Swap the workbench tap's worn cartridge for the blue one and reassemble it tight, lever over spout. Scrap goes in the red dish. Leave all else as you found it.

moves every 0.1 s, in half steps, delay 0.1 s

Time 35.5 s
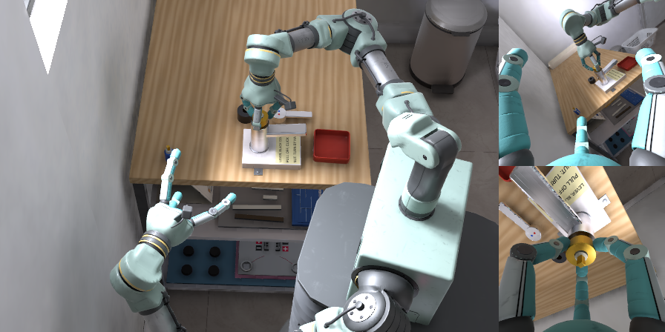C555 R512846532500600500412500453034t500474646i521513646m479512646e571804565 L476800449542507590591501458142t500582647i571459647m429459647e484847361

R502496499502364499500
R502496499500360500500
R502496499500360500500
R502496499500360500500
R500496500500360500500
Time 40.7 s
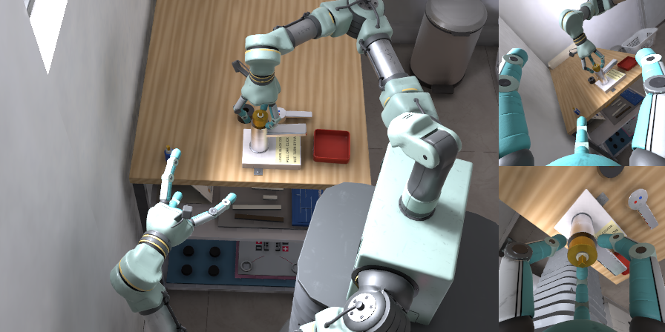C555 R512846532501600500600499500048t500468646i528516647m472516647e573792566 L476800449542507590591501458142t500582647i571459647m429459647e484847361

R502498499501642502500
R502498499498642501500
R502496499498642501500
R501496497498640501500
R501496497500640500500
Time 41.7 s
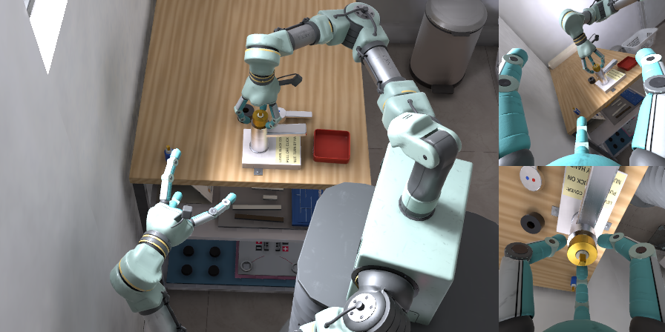C555 R512846532500600500453500412048t500468646i528516647m472516647e571802565 L476800449542507590591501458142t500582647i571459647m429459647e484847361

R504498498500586500500t500504500i496498500
R504496498498550501500t500504500i496498500m505497500
R501496497498524501500t500504500i496498500m505497500
Rt500499500i496498500m505497500
Rt500503499i496498498m504497498
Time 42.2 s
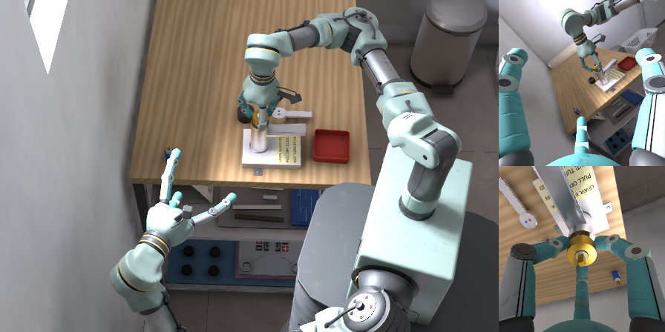C555 R512846532500600500417500445037t500473647i523513647m478513647e571804565 L476800449542507590591501458142t500582647i571459647m429459647e484847361

Rt500510496i488494495m512493494
Rt500517494i482490491m519489490
R502496499502486499500t500517493i480489490m520488489
R502496499502464499500
R501496497500432500500i481489490
R501496497500400500500
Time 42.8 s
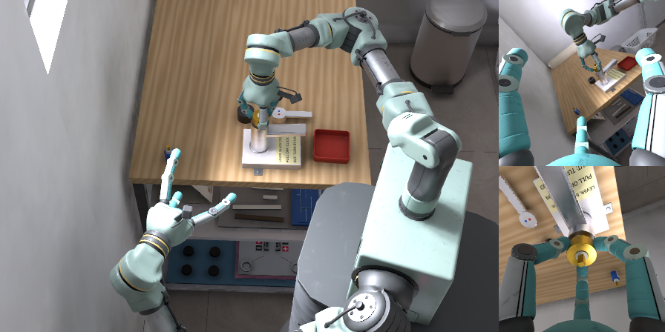C555 R512846532500600500423500436033t500474646i521513646m479512646e571803565 L476800449542507590591501458142t500582647i571459647m429459647e484847361

R502496499500376500500
R502496499502364499500
R502496499502362499500
R502496499500360500500
R500496500500360500500
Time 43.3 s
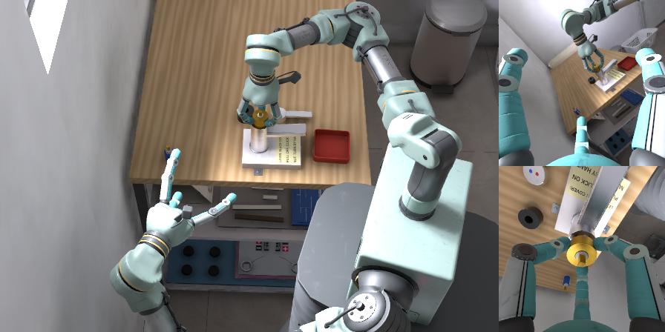C555 R512846532500600500503500400033t500475646i521513646m479512646e572798566 L476800449542507590591501458142t500582647i571459647m429459647e484847361

R500496500500360500500
R500496500503360501500
R499496498503360501500
R499496498502358499500
R501496497500358500500
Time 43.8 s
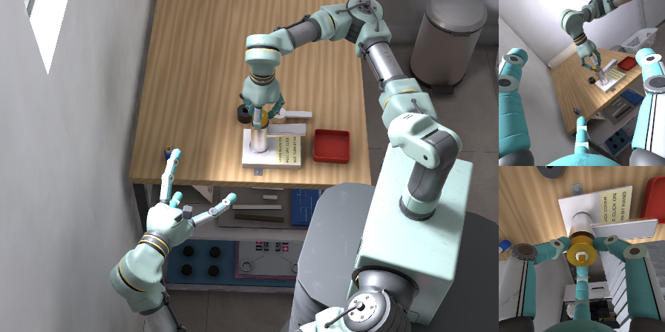C555 R512846532500600500587500451033t500475646i521513646m480513646e573794566 L476800449542507590591501458142t500582647i571459647m429459647e484847361

R500496500500360500500i482488491m519486489
R500496500500360500500
R499496498502360499500
R499496498502360499500
R501496497500360500500
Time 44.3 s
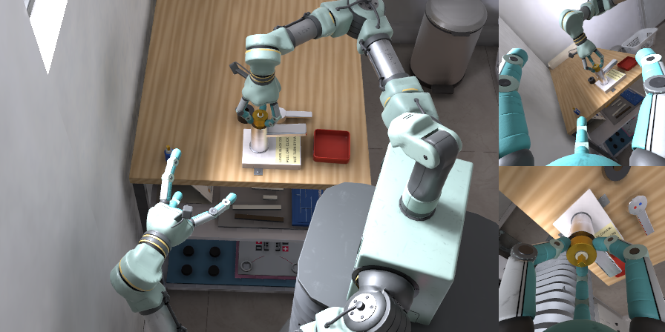C555 R512846532501600500587499549033t500475646i521513646m479512646e573790565 L476800449542507590591501458142t500582647i571459647m429459647e484847361

R501496497500360500500e501474497
R501496497500358500500
R501494497500358500500
R501494497500360500500
R501492497500360500500
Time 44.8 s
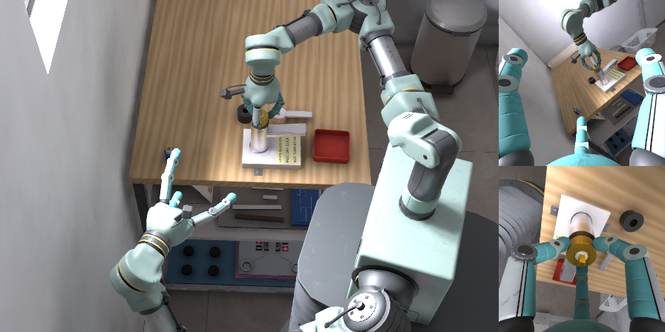C555 R512846532500600500503500600033t500475646i521512646m479512646e574785565 L476800449542507590591501458142t500582647i571459647m429459647e484847361

R501492497500360500500
R501492497502360499500
R501494497502372499500
R504494498502392499500
R504494498500424500500
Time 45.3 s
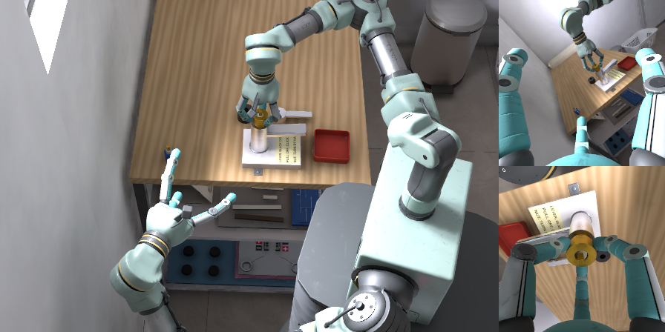C555 R512845532500600500418500557033t500474646i521512646m479512646e574782564 L475800449542507590591501458142t500582647i571459647m429459647e484847361

R502494499500458500500
hold
hold
hold
hold
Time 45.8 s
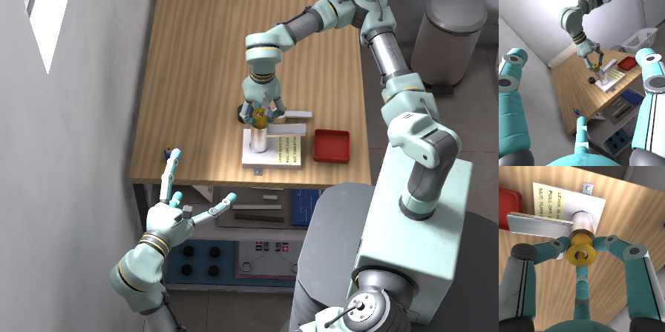C555 R512845532500600500406500535033t500474646i521512646m479512646e574782564 L476800449542507590591501458142t500582647i571459647m429459647e484847361

R503488496
R503474496500502500500
R503454496500510500500
R499438498500520500500
R493438499500530500500
R481448499500534500500
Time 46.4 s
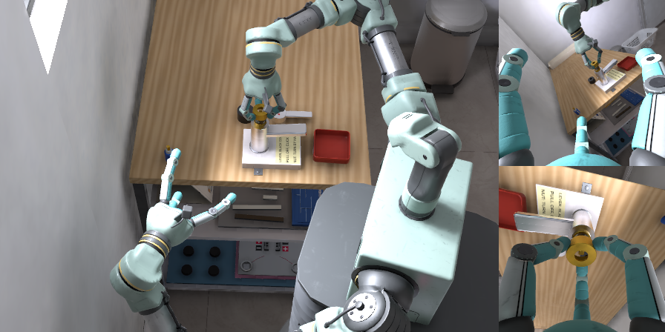C555 R512837532500600500409500541033t500474646i521512646m479512646e574778563 L476800449542507590591501458142t500582647i571459647m429459647e484847361

R454472499500538500500
R428498502500538500500
R408530501501538502500
R400558503501536502500
R408582501501536502500
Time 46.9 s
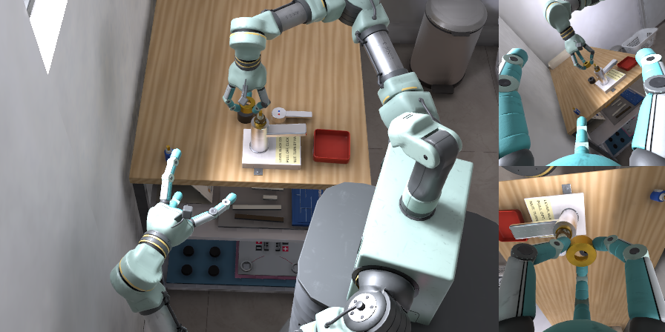C555 R499836532500600500423500564033t500474646i521512646m479512646e562778559 L475800449542507590591501458142t500582647i571459647m429459647e484847361

R420598502501536502500
R437612501501536502500
R453620500501536502500
R468622499501538502500
R481618499499538503500
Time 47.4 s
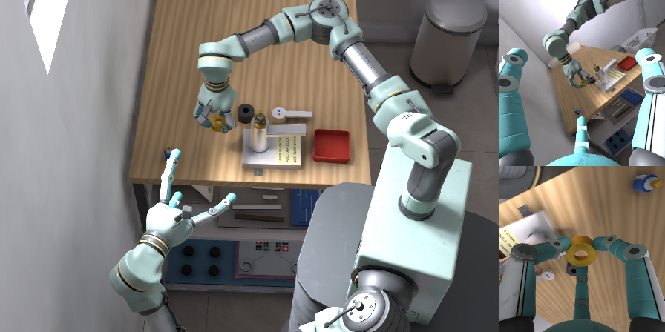C555 R484859533501600500443500582033t500474646i521512646m479512646e549791555 L475800449542507590591501458142t500582647i571459647m429459647e484847361

R490602498499536503500
R497582499498534501500
R502554499500526500500
R502534499501516502500t500512495i487491493m515489492
R501516497t500504499i495497498m505496498
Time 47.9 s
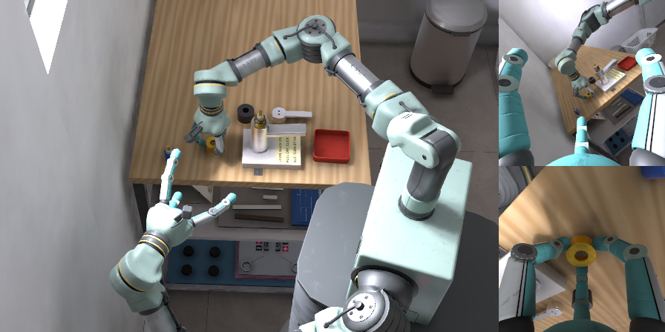C555 R482878533501600500465500594033t500474646i521512646m479512646e546802554 L475800449542507590591501458142t500582647i571459647m429459647e484847361

R501508497t500499500i501500500m499500500
Rt500498500i502501500m498501500
R504498498500500500500t500497500i502502500m498502500
R504498498t500497500i503502500m497502500
Rt500495500i505503500m493504500
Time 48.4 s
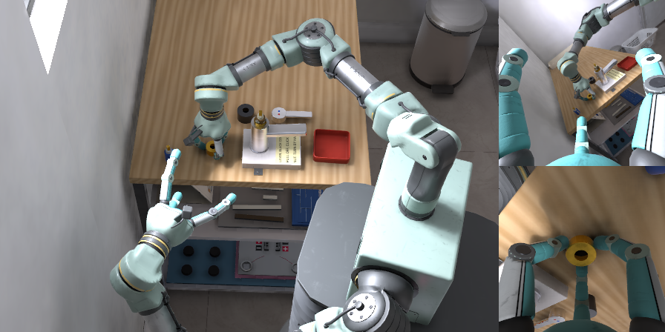C555 R481880533500600500466500594040t500471647i524514646m477514647e546803554 L476800449542507590591501458142t500582647i571459647m429459647e484847361

Rt500494500m492504500
Rt500495500m492504500
Rt500496500i502501500
R502494499t500498500
R502480499t500503499i497498499m503498499
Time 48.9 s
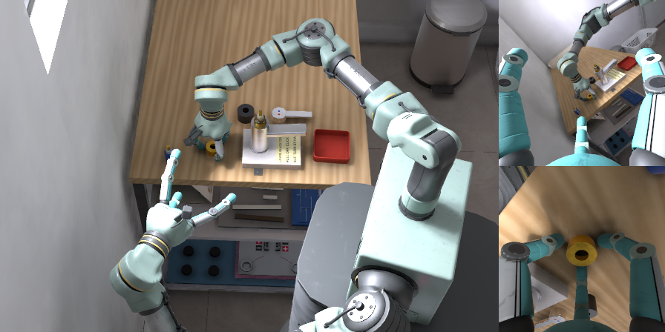C555 R482880533500600500466500594054t500464646i529517646m468518646e546803554 L475800449542507590591501458142t500582647i571459647m429459647e484847361

R502460499t500511497i487493496m514492496
R504426500500498500500t500518494i478488491m523487491
R510398497500496500500t500500501i501500501m500500501
R520374499500494500500t500498503i505503504m497502504
R532366497500492500500t500494503i507504504m494504504
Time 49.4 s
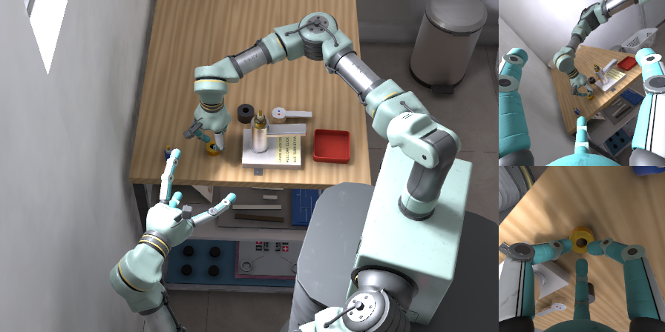C555 R482867533500600500465500594030t500474644i517510643m480511643e549794556 L475800449542507590591501458142t500582647i571459647m429459647e484847361

R548366497500492500500t500507498i491494497m510495497
R565372495500494500500t500502501i501501501m500500501
R583384495501494497500t500504499i495497498m505497498
R598400493501494497500t500498501i506504502m495503502
R605428494499494498500t500499501
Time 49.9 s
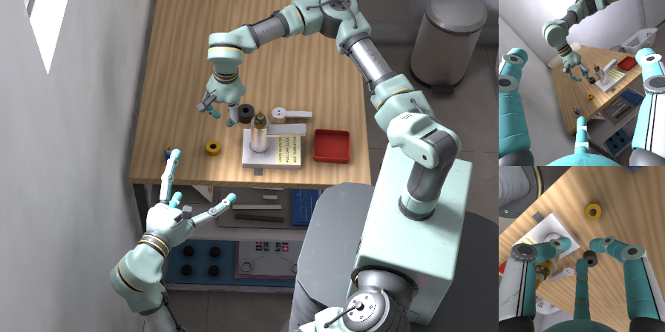C555 R494841532500600500460500592028t500476645i518510645m482511645e561780560 L476800449542507590591501458142t500582647i571459647m429459647e484847361

R604458495500494500500i505503502m496502502
R581492495500492500500
R553520497499492498500
R525546496499492498500
R510558497499494498500
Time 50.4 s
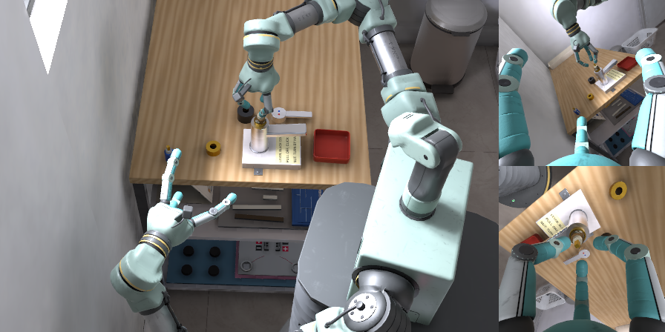C555 R511836532499600500455500589036t500474647i522513647m477513647e574781564 L476800449542507590591502458142t500582647i571459647m429459647e484847361

R503554496
R503540496500496500500t500505500i497498500m504498500
R503524496i496497500m505497500
R502512499t500505500i496497500
Rt500505500i496497500m505497500
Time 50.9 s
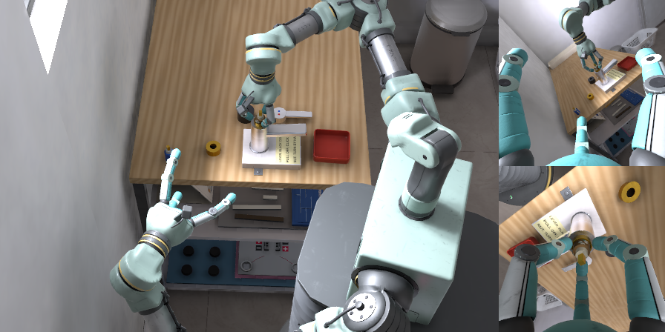C555 R512846532500600500453500588028t500478647i520511647m481511647e574785565 L476800449542507590591501458142t500582647i571459647m429459647e484847361

Rt500505500i496498500m505497500
Rt500501500i495498500m505497500
Ri495498500m500500499
Rt500506497i494497497m507496496
R501498497t500508497i493496496m509495496
R501492497t500509497i493496496m510494496
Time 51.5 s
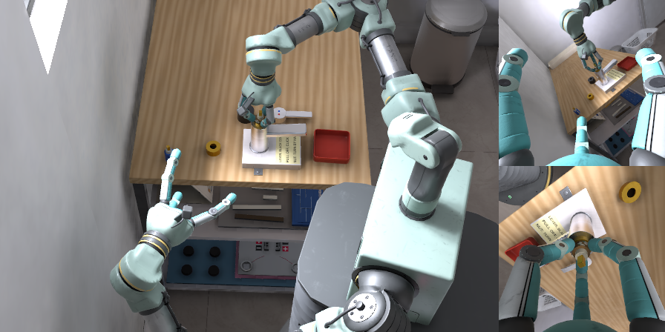C555 R512846532500600500452500588020t500481647i515509647m484509647e574785565 L475800449542507590591501458142t500582647i571459647m429459647e484847361

R501482497i492495495m511494495
R501466497t500509496i491494495m511493494
R501448497500502500500t500510495i489494494m512493493
R510440497501510502500t500511495i488493494m513492493
R528448497502524499500t500512495i487493493m514491493
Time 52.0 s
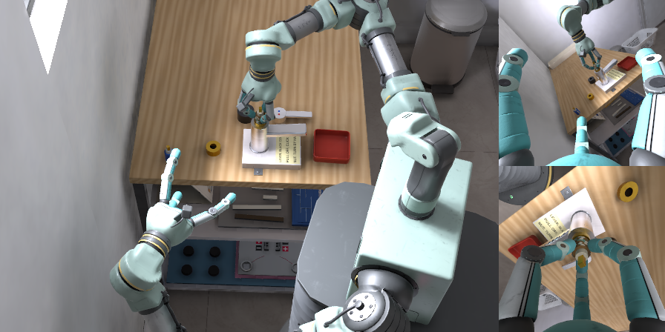C555 R512840532500600500454500589017t500483646i515508646m486508646e575782564 L475800449542507590591501458142t500582647i571459647m429459647e484847361

R555464498500536500500t500511495i487493493m513492493
R586486500500544500500t500505498i492496496m508496496
R611500500500546500500t500506497i489495494m509495495
R625516502500546500500t500507497i488495494m510493494
R627532501499546498500t500503499i496499498m504497498
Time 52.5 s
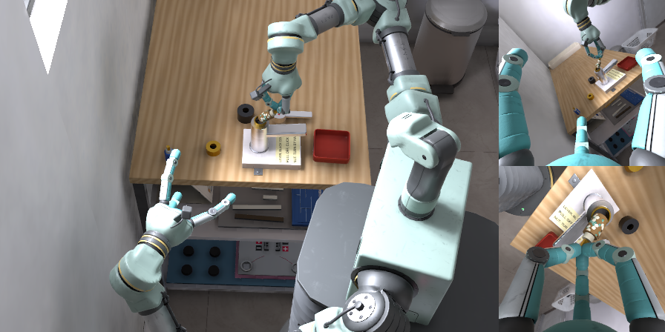C555 R529837532499600500482500598000t500491643i507503642m495503642e590785567 L476800449542507590591502458142t500582647i571459647m429459647e484847361

R623544501499546498500i496499499
R613556499499544498500t500499503i503503504m498501504
R578544497500532500500i502502504
R541526496t500501502i500501503m500500503
Rt500504501i498499501m503498501
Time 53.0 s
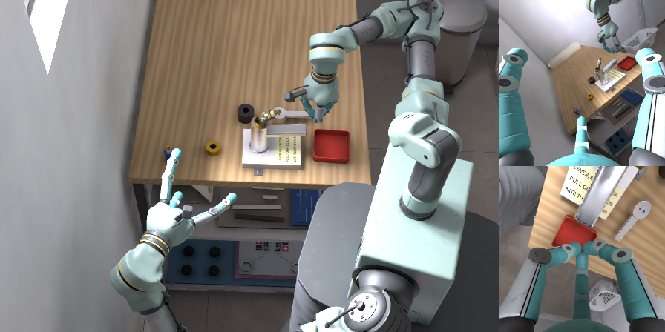C555 R550847533500600500509500600003t500491646i509505646m493504647e610795568 L476800449542507590591502458142t500582647i571459647m429459647e484847361

Rt500504500i496498500m504498500
Rt500504500i495498500
Rt500504498i496498498m505496497
Rt500505497i495497496m507495496
R499496498499498503500t500501498i498499497m503498497
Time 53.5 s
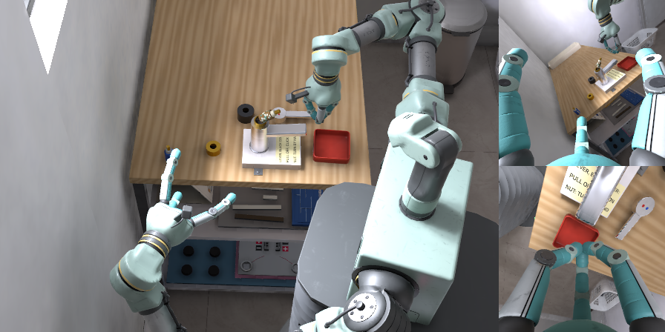C555 R550847533500600500509500600000t500493647i507504647m494504648e610795567 L476800449542507590591501458142t500582647i571459647m429459647e484847361

R495492498499494507500t500490500i508504500m493504499
R487488498498488517500t500481500i516509500m483509499
R480484497495482525500t500480500i517510501m482510500
R473482496494476531500i512507500
R470480495494472535500
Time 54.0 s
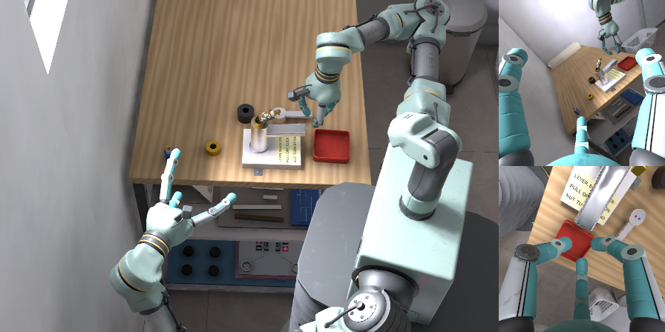C555 R546845533488599497500503600037t500472647i523513647m478513647e615797567 L476800449542507590591501458142t500582647i571459647m429459647e484847361

R469480496495472537500
R469478496493472538500
R467480497495472539500
R470480498500472538500
R469484496504474538500
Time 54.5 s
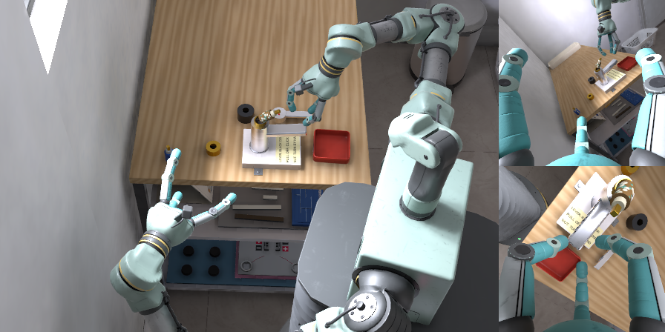C555 R538841532463592488478504597042t500471647i525514646m475514647e624801564 L476800449542507590591501458142t500582647i571459647m429459647e484847361

R470484495510476540500
R469486494512478539500
R470488495513480541500
R470488495513480541500
R471488497512480539500e531526486
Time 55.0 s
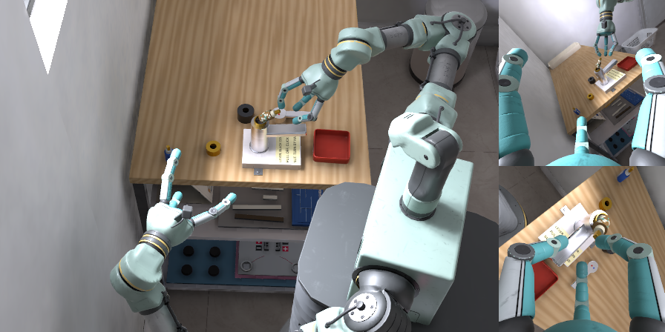C555 R531839532440579487464488592042t500471647i525514646m475514647e632805561 L476800449542507590591501458142t500582647i571459647m429459647e484847361

R476488497511484533500
R482490496509488525500
R489494497506492515500
R496496497502496508500
hold
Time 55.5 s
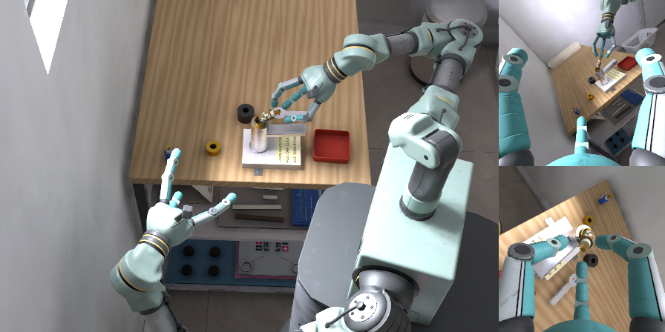C555 R527837532429568485459476588042t500471647i525514646m475514647e635808559 L476800449542507590591501458142t500582647i571459647m429459647e484847361

hold
hold
R495502498501500502500t500501500i499499500m502499500
R487508498502502504500t500506498i493496498m507496497
R478514498503502505500t500503499i497498499m504498499
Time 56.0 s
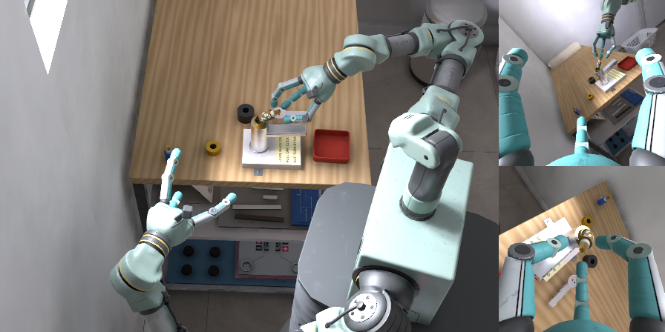C555 R526838532428567485459476588038t500472646i524513646m477513646e635808560 L476800449542507590591501458142t500582647i571459647m429459647e484847361

R474520498504502507500t500499500i501501500m498501500
R472522499506502508500i503502501
R475520500506504508500t500498501m497502501
R483514498506502508500
R489508497504502507500t500503500i497499500m502498500
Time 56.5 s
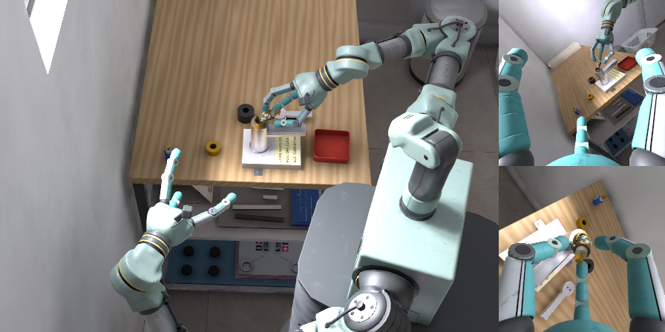C555 R520843532424564489462470588040t500472646i524514646m476514646e631807561 L476800449542507590591501458142t500582647i571459647m429459647e484847361

R494504497t500505500i496498500m504498500
R496500497m504498500
Rt500504500i497498500m504498500
Rt500504500i497498500m504498500
Rt500504500i497498500m504498500
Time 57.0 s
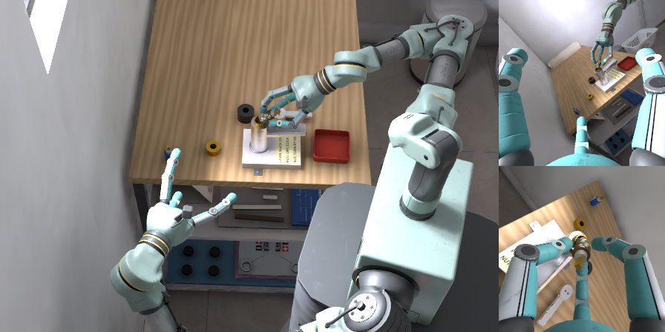C555 R519844532423563490463469588028t500478646i519511646m481511646e630806562 L476800449542507590591501458142t500582647i571459647m429459647e484847361

Rt500504500i497498500m504498500
Rt500504500i496498500m504498500
Rt500505500m499500500
Rt500499500i499499500m499500500
Rt500506497i493496496m509494496
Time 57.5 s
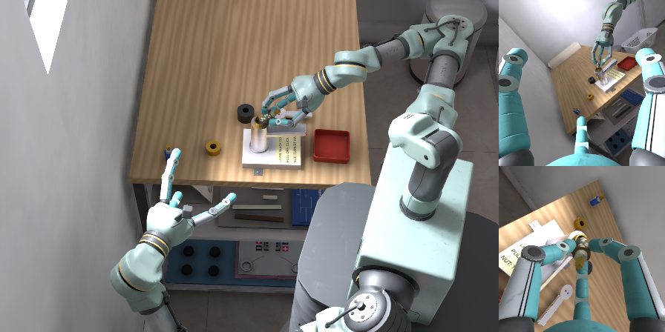C555 R519843532423563490463469588023t500482647i516510647m482511647e631806562 L476800449542507590591501458142t500582647i571459647m429459647e484847361

Rt500510495i487492493m516491492
Rt500512494i486491492m517490491
R501494497i486492493
R501492497501500497500
R501486497501500493500
R503478496499502489500t500512494i486492492m517491491
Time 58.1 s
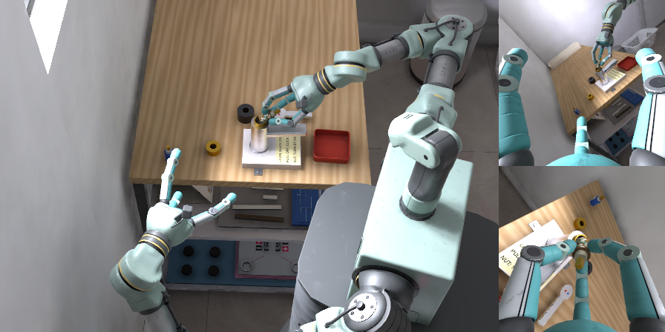C555 R519843532423564490463470588019t500483646i515508646m484509646e630806562 L476800449542507590591501458142t500582647i571459647m429459647e484847361

R508470498496502484500t500514493i484491490m519490489
R514462497493506474500t500516492i482490489m521489487
R524462499489510467500m522488487
R535470497488514464500t500513494i484491491m519490490
R546480498487518462500t500511495i487493493m516492492
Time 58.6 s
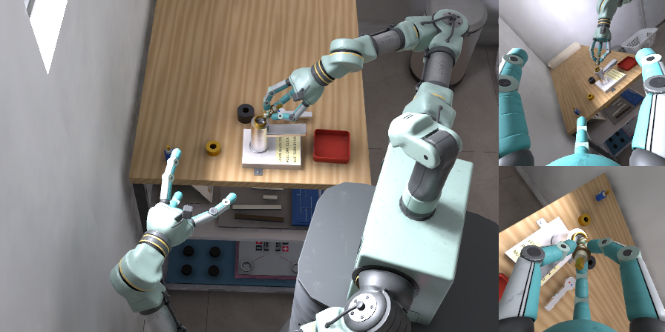C555 R521838532434575490462480590018t500483646i515508646m484509646e624802564 L476800449542507590591502458142t500582647i571459647m429459647e484847361

R558488499487522462500
R567494498489524463500
R572500500489524463500i486492492m517491491
R575508501489526463500i487493493m516491491
R578514502489526463500t500512494i484492491m518490490
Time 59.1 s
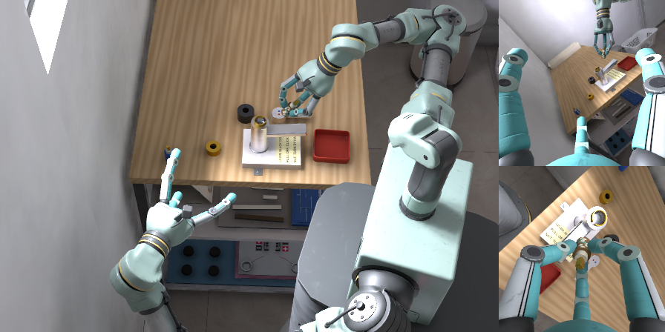C555 R535837532455589491474497597019t500483646i515509646m484509646e624801564 L476800449542507590591501458142t500582647i571459647m429459647e484847361

R582522502489526463500t500511495i486493493m516492491
R582528502489524463500t500512494i485492491m518490490
R580538501489524463500t500514493i483490490m520489488
R573550502489526463500t500516492i481489488m522488486e515516494 Le500500500
R564564500490524464500t500510495i487493493m516492491
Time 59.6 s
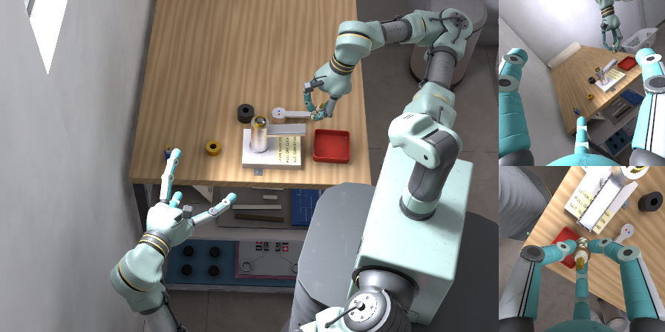C555 R552843533479597489493509599019t500483646i515508646m484509646e629803562 L476800449542507590591501458142t500582647i571459647m429459647e484847361

R549574499490520469500
R535580497494514476500
R520582496496510484500i486493493
R512572496t500512494i484492491m518490490
R505554497t500514493i482491489m520489488
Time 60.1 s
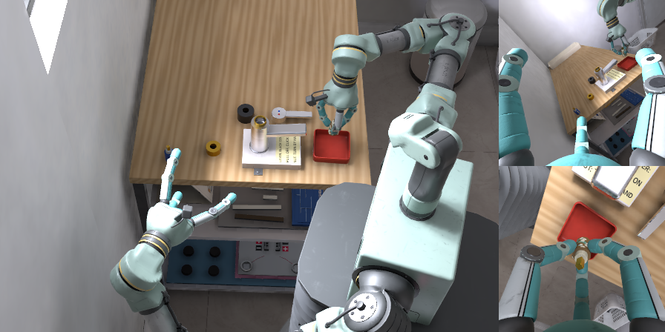C555 R561860534497599486508515599019t500483646i515509646m484509646e630805562 L476800449542507590591501458142t500582647i571459647m429459647e484847361

R503532496t500516492i480490488m522488487
R503514496t500513494i483491490m519490489
Rt500510496i486493493m516492492
hold
hold
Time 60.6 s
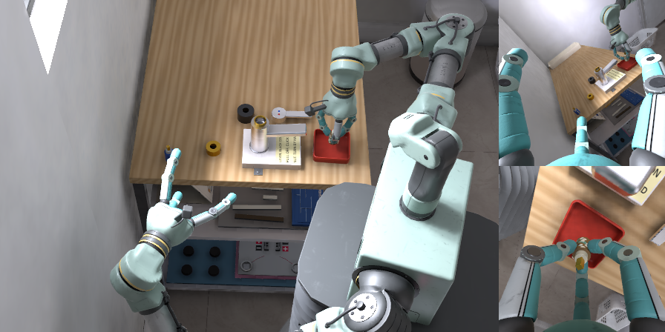C555 R562866533497599486509515599019t500483646i515509646m484509646e631805562 L476800449542507590591501458142t500582647i571459647m429459647e484847361

R501510497t500511495
R501522497
R502534499
R500536500
R500530500
